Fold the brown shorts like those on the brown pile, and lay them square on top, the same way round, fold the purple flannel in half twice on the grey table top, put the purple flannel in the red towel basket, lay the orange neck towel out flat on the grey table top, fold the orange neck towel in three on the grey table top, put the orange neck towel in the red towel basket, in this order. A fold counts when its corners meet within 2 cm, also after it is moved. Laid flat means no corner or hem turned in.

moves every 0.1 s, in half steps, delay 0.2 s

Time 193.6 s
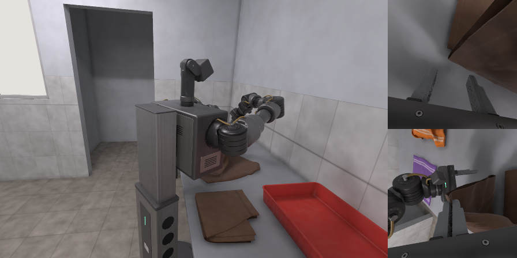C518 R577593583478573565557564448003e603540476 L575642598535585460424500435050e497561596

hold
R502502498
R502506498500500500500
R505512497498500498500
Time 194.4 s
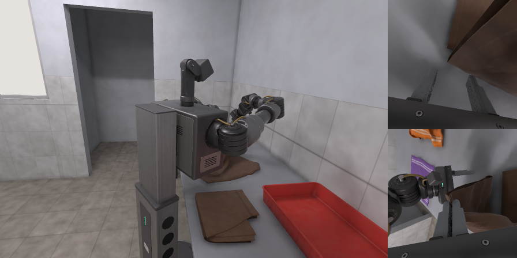C518 R578596582478574564558562447003e604541476 L575642598535585460424500435050e497561596

R523526481495500497500
R524524479493500497500
R528526476491500498500
R531524471491500498500
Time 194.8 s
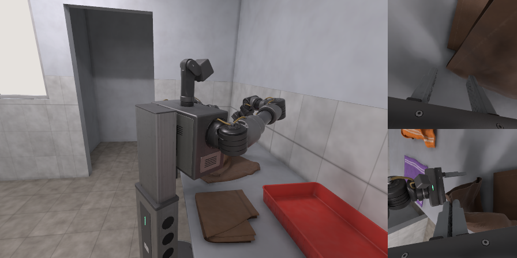C518 R581600579479576561559560445003e605543475 L575642598535585460424500435050e497561596

R534524467491500498500
R534522467491500498500
R532520469493500497500
R524514477496500499500
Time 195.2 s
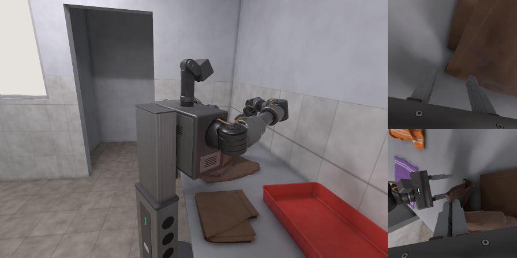C518 R587605574481580557559556442003e608543473 L574642598535585460424500435050e497561596

R515508485498500498500
R507502493
hold
hold
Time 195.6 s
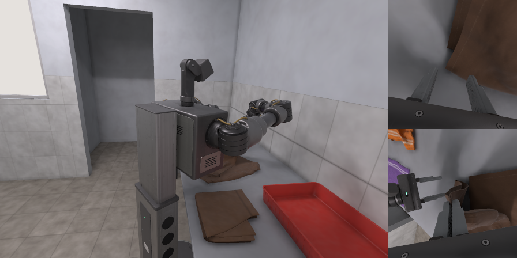C518 R592608569481582554560553440003e611544470 L575642598535585460424500435050e497561596

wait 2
R504500497
R507500494498500500500
R514502487
R518504480496500499500
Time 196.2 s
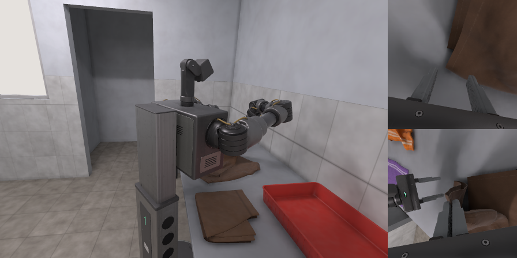C518 R593608569482582554560553440003e611544470 L575642598535585460424500435050e497561596

R523508475e511492485
R525508472495500497500
R529508470495502497500
R529506470495500497500
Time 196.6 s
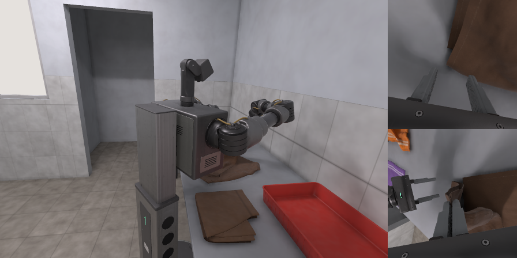C518 R596609566482583552561551439003e612543468 L575642598535585460424500435050e497561596

R527506474496500499500
R524504477496500499500
R515504483
R510502490498500498500
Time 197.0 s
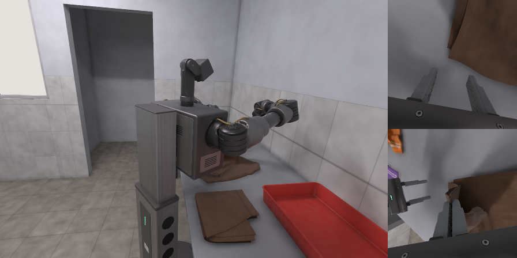C518 R601611560484585550561548437003e615542464 L575642598535585460424500435050e497561596

hold
R502500498
hold
hold
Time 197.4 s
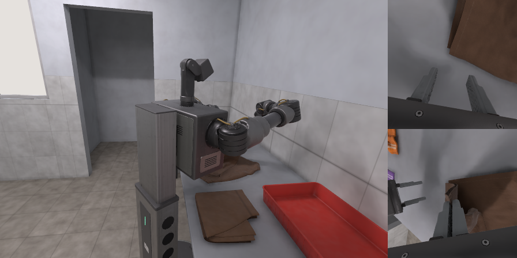C518 R604611558484586549561547437003e616542462 L575642598535585460424500435050e497561596

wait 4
R504500497
R509500496
R516504491
R524510487
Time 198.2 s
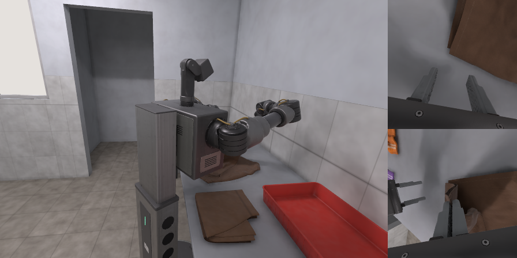C518 R604612558484586548561547437003e616542462 L574642598535585460424500435050e497561596

R531522480
R535532472
R538546466498500500500
R538556464
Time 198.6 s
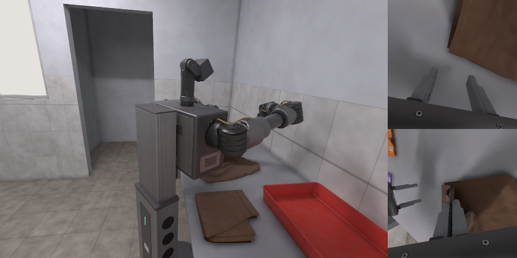C518 R609614555484586548562547437003e618543460 L574642598535585460424500435050e497561596

R536562464498500502500
R532564465
R532564467
R529562470498500500500
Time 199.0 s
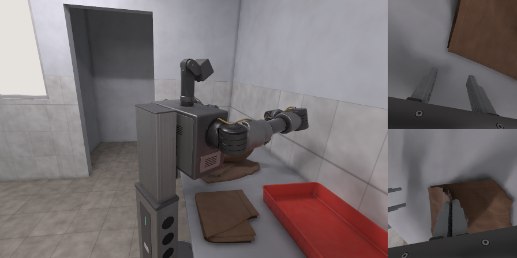C518 R616625548483586548561547436003e622550455 L575642598535585460424500435050e497561596

R527562472
R523560475
R520558478498500502500
R516552480
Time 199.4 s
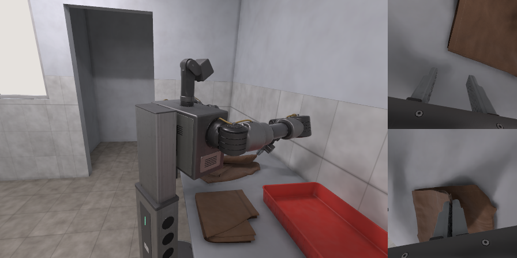C518 R621638543483587547561547436003e625557451 L575642598535585460424500435050e497561596

R513548485
R510546488498498500500
R509538492
R505530495
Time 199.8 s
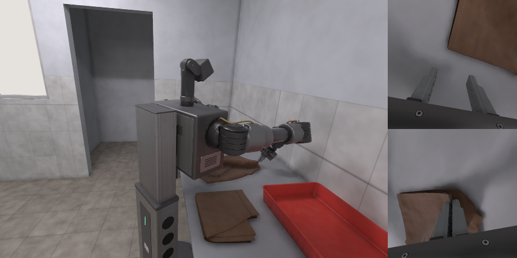C518 R625648539482587546560547436003e626564449 L575642598535585460424500435050e497561596

R503522495
R502512498
R502506498
hold
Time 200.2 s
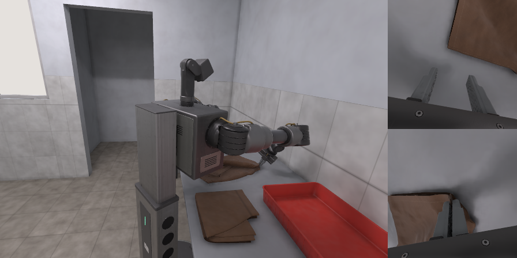C518 R626653538481587545561547436003e625568450 L575642598535585460424500435050e497561596

hold
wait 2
R496498503500500502510
R495496505500500502519
R491494508
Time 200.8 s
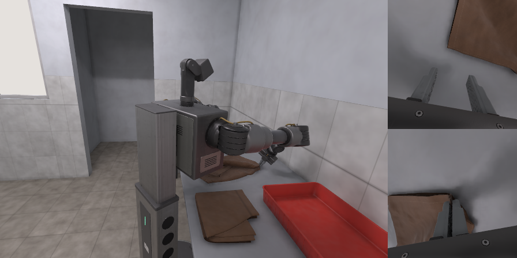C518 R626654538481587545561547436003e625568450 L575642598535585460424500435050e497561596

R493494507
R495496505
hold
hold
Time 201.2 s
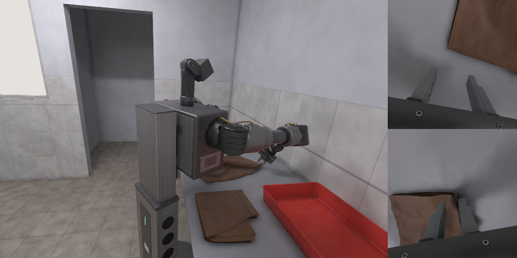C518 R624653539480587546560547436022e625568451 L575642598535585460424500435050e497561596

hold
R503500495
R508502490e503490493
R516502480e507492484
R521502473
R526502468
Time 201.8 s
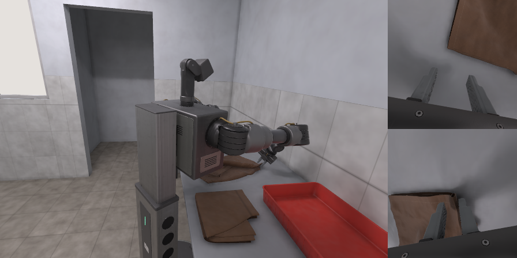C518 R625653538480587546560547436022e625568450 L575642598535585460424500435050e497561596

R525502471498502500500
R522498475494508499500 L502500498503500504500
R516490480488514500509 L503502495506500507500
R513476483482522502500 L508502488508500509500
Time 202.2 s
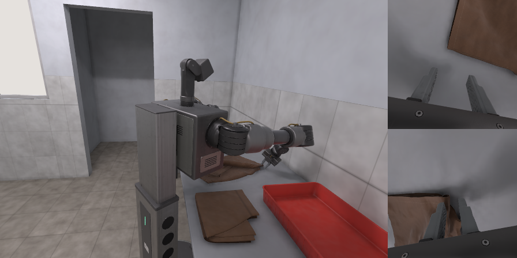C518 R630654533481587545560547435022e627567446 L575642598534585460424500435050e497561596

R511468485476526503510 L513504481510500510500
R506468489474530503500 L516504478511500512500
R503474493476530505500 L516504478511502514500
R501484496481534506500 L515504483511500512500
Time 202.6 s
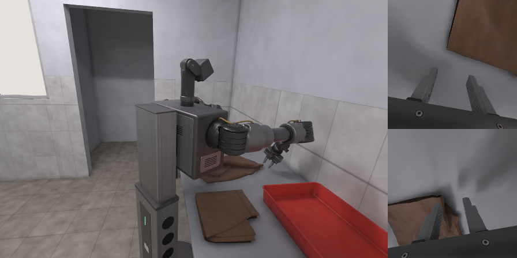C518 R633649530486592536549538422035e627563447 L576642596529589465424499434050e500560594

R500490500485536505507 L515502483510500510500
R496494503487536505500 L513502485510500510500
R491494506487536505500 L511502485510502510500
R489496508487536507500 L509504486510500510500
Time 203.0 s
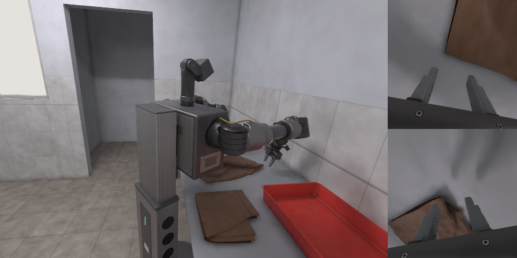C518 R633646529490596527528529408042e624559453 L579643592522593471424498435050e507558590

R488498511487536507506 L511504485508500511500
R490498512487536507500 L512504487508500511500
R488496513487536505500 L511504485508502511500
R488496511487536505500 L510504488510502510500
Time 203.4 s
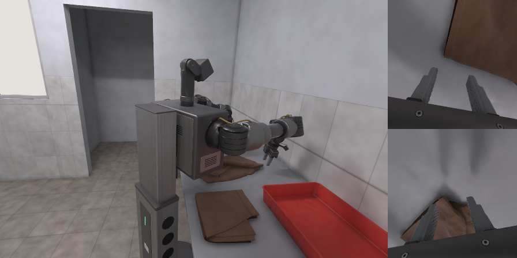C518 R631645531491597521503522402048e621560458 L581644589515596477424496435050e513557586

R486498511489538504507 L508504488510500510497
R488500511489538506500 L508504488510500510497
R488500511489536504500 L508506488508500511500
R490500510489536504500 L510506488508500509500
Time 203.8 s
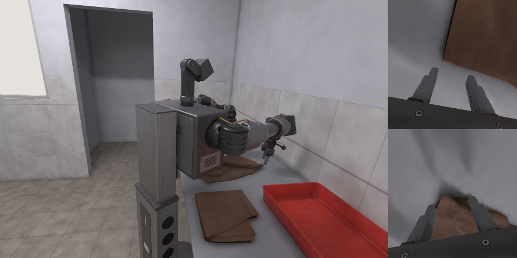C518 R629645533493599515478513403055e616560465 L583645587508598483424495435047e520556580

R490502510488536502500 L508506488508500509500
R489506508488538500500e462504542 L508506488507500507500
R489508508488536500500e458504543 L508508490506502507500
R491510508488538500500e452506546 L508512490506500509500
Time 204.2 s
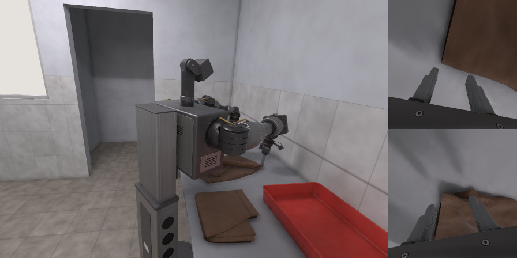C518 R627645535493599509455505411055e610562473 L585646585502599488425494435047e526556575

R492512510488536500500e446510548 L506514491506500509500
R492510510490534500500e446516544 L506510491506500507500
R493510507492528500504e450520537 L505508493505500505500
R493508506494522501500e464516526 L505504493505500503500
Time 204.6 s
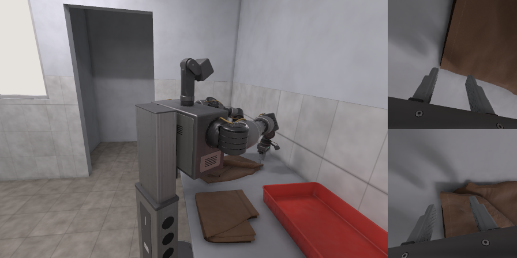C518 R625648537494600503434498425055e601563481 L587648583497600492425492435047e532558568

R497504505496514501500e478506515 L503502495503500504500
L502502498
hold
hold
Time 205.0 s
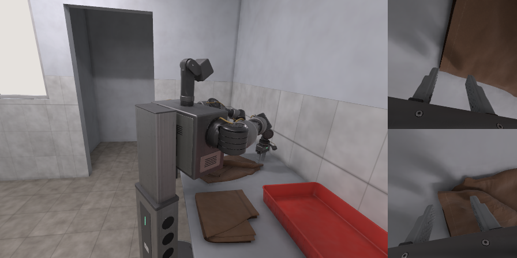C518 R624649538494600500424495435059e593566487 L587649582494600494425492435047e535560564

hold
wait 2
R500506500 L500504500
R498514500e502506500 L500512502
R495524503e500510500 L502524502
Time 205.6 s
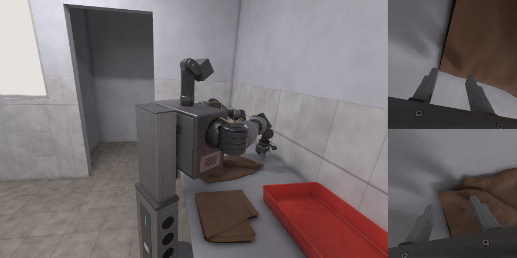C518 R624649538494600500425495435059e593566487 L587649582494600494425492435047e536560563

R495532503e498516500 L503532504
R495534503e491524504 L504534501
R498532500e489528504 L500534502
R498524502e493520504 L500526500
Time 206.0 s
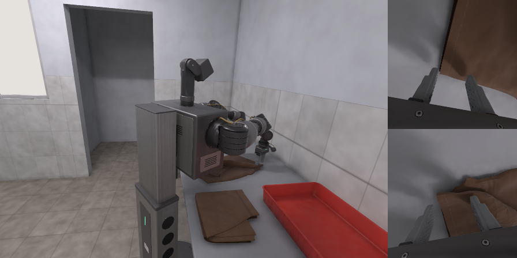C518 R623653538494600500425495435059e593568487 L588653582494600494425492434047e537564561

R500520500e496516501 L500520500
R500512502e498508498
R500506500 L500506500
hold
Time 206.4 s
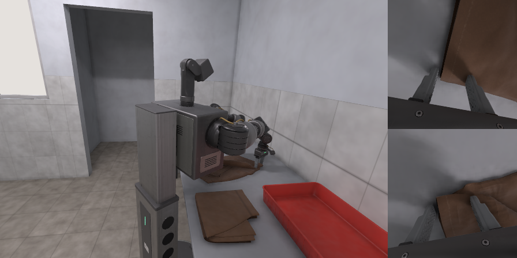C518 R623658538494600500425495435059e591572487 L588658583494600494425492435047e538568559

hold
hold
R498504500500500500493 L500502500500500500495
R498504498500500500485 L500502498500500500489
R498504498 L498502498
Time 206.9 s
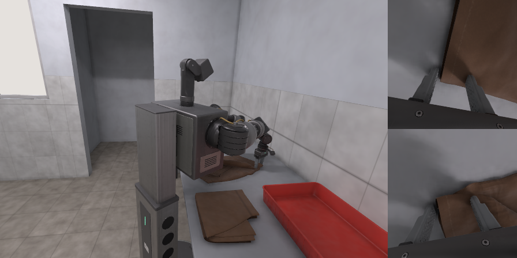C518 R623658538493600500425495435059e591572487 L588659582494600494425492435047e538569559

R496502499500500500478 L498502498500500500485
R495504497 L498500498
R495504497500500498474 L498502498500500500493
hold
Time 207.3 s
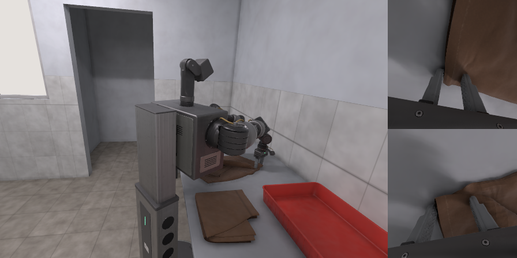C518 R622658538493600499425495435049e592572487 L587659582494600494425492435030e538569560

R500504498500500500491 L500502500500500500494
R499504496 L500502498
R499506496500500500492 L498502498500500500493
R497504496
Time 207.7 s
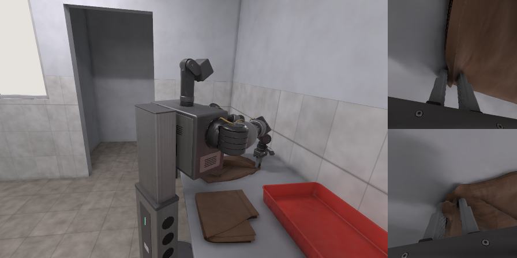C518 R621658537493600499425495435022e593570486 L587659582494600494425492435018e537568561

R500506498500500498492 L498504500500500500495
R500506498
R499508496500500500494 L498506500500500502495
R497506495500500500494 L498506498500500502495
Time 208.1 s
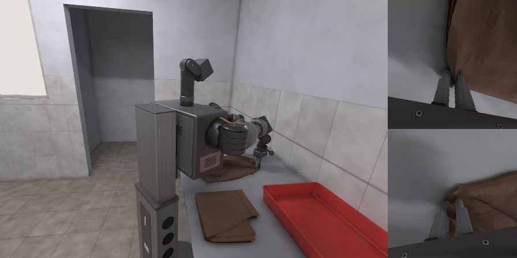C518 R621658537494600500424495435012e595569485 L586658581494600494425492435010e536567562

R497508495500500500495
R497508496498500500495
R500508498498500500495
hold
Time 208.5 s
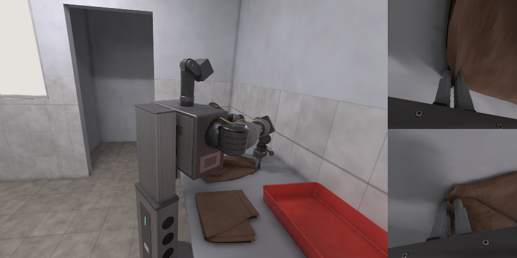C518 R620658536494600500424495435008e597568484 L586658581494600494425491435007e536567562

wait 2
R500504500 L498504502
R500500500 L498500502502500500500
R500492498500500498500 L498490502
R500482498502500498500 L498480500502500498500
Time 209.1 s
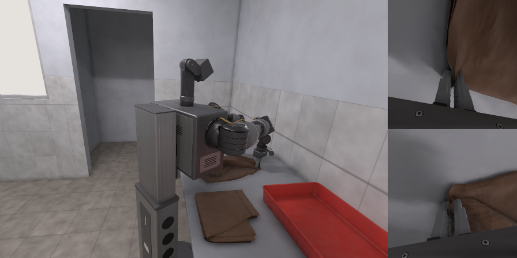C518 R620658536494600500424495435007e597568484 L586658581494600494425491435007e536567562

R500468498 L500464500502500498500
R497456496504500497500 L500454498504500497500
R497444495 L495444497505500495500e474442532
R495440495504500497500 L493438493505500495500e469440539
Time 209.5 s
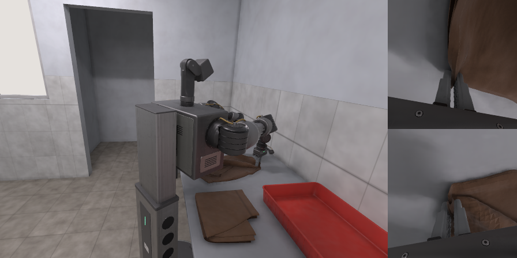C518 R620654536494600500424496435007e600565482 L586655581495600495424493435007e534563566

R493440493502500498500 L491436494505500493500e466444535
R493446493502500498500 L490444492503500495500e474456524
R495458495502500498500 L493456495504500497500
R497474496 L495472495
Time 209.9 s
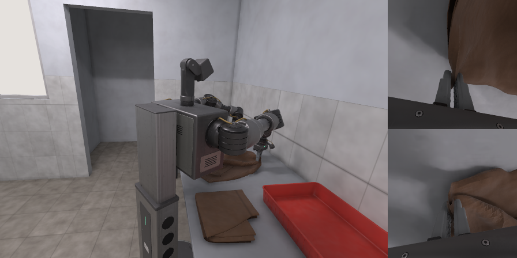C518 R619644535497600502424499435007e605556477 L585643580498600498424498435007e529553572

R500486498 L498484498
hold
hold
hold
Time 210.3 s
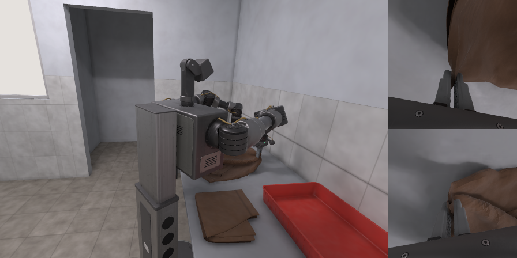C518 R618637534498600503424500435007e607552475 L584637579499600500424500435007e526547574

hold
hold
R498492498 L500492498
R498482498 L498482498502498498500
R497464496502500498500e502460491 L495462497
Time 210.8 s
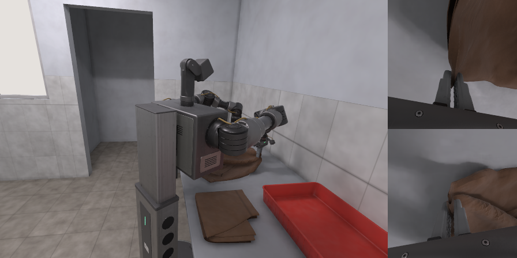C518 R618637534497600503424500435007e607552475 L584637579499600500424499435007e526547574

R497448496 L491444496502500498500
R495432497502500498500 L491426494502500498500
R497424496502500498500e497438486 L491416494502500498500e479430498
R497420496504500497500e495434485 L495414495502500498500e482426491
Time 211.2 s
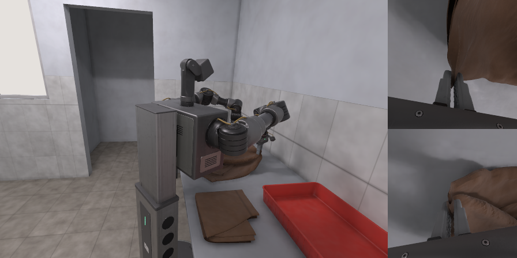C518 R618630534499600503424501435007e608546473 L583629578501600501424501434007e524543575

R500418498e491436486 L497414496502500498500e483432487
R500418500502500498500e484438491 L500414498502500498500e486436480
R505416503502500498500e476436495 L502412502504500497500e487434478
R506418507502500498500 L503414504e491440473
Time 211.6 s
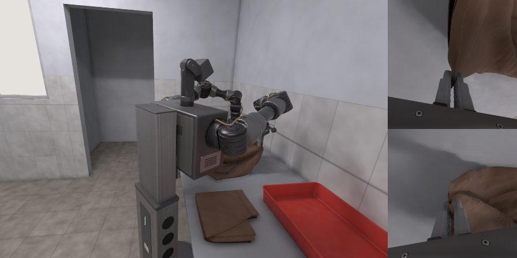C518 R618615534500600505424503435007e607534471 L582613577503600502425503434007e520530574

R508418509502500498500 L503416504502500498500
R510426508502500498500 L507422505502500498500
R512434508502500498500 L507432507e498454468
R507452507502500498500 L507450505502500498500e500462471
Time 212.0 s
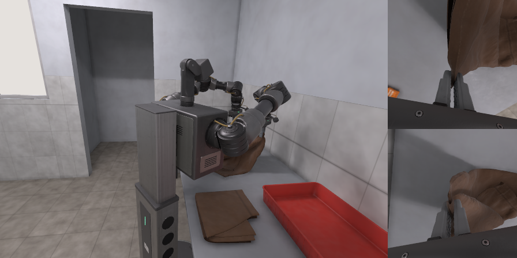C518 R619599535502600506424505435007e602523470 L582596578504600503425506435007e518519570

R507470503 L505468503
R502486502e491488498 L502484500
hold
hold
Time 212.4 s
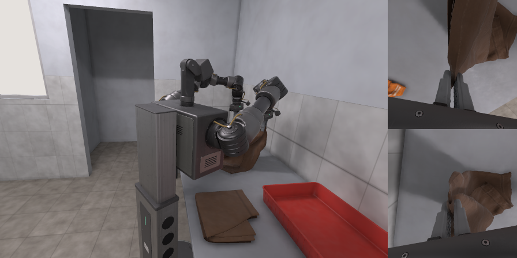C518 R620590536503600507425507435007e598518472 L584587579505600504425507435007e518512565

hold
R500498500
hold
hold
hold
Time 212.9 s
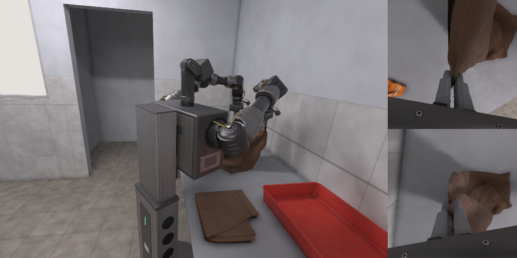C518 R620590536503600507425507435007e597517471 L584587579505600504425507435007e518511565

hold
R500494498 L500494500
R500484498e502484498 L500484500e502484498
R500470500e502470498 L500470500e502470498
R500458500e502458498 L500458500e500458500
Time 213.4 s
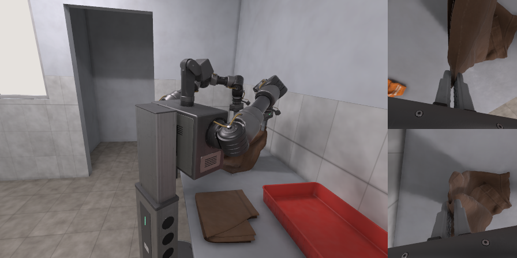C518 R620589536503600507425507435007e597517472 L584587579505600504425507435007e518511564

R500450498e500454500 L498450498e500454498
R500444500e496450501 L498442498e499450496
R500444500e496450501 L500444500e501450496
R500450500e500450500 L500448500e502452498
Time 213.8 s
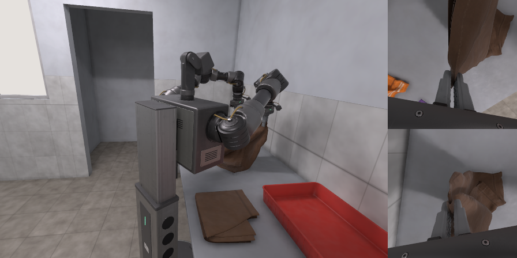C518 R620581536503600507425507435007e597510471 L584578579505600504425507435007e518504564

R500452498e502452498 L500452500e500452500
R500454500e502452498 L500452500e500452500
R500452500e502452500 L500452500e500452500
R498450500e502452500 L500450498e500452500
